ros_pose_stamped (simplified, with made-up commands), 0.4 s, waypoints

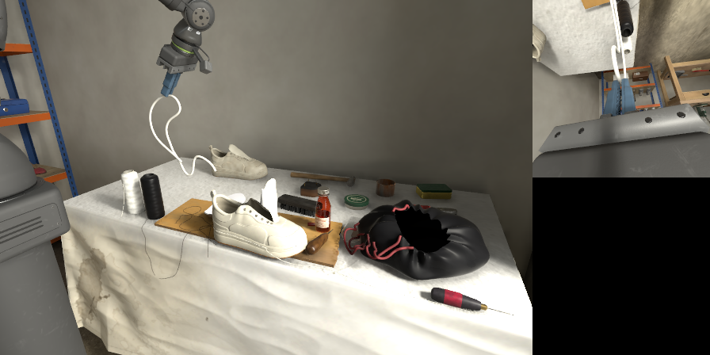R 458 -29 990, -3 57 -82, -99 -14 -6, 5. Camera -187 -683 1036, 83 45 -34, 47 -88 -4
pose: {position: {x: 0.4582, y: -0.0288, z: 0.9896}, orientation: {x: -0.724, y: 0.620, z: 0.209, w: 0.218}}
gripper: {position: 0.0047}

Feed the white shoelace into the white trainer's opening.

pose: {position: {x: 0.4296, y: -0.1210, z: 1.0037}, orientation: {x: -0.704, y: 0.645, z: 0.208, w: 0.213}}
gripper: {position: 0.0000}
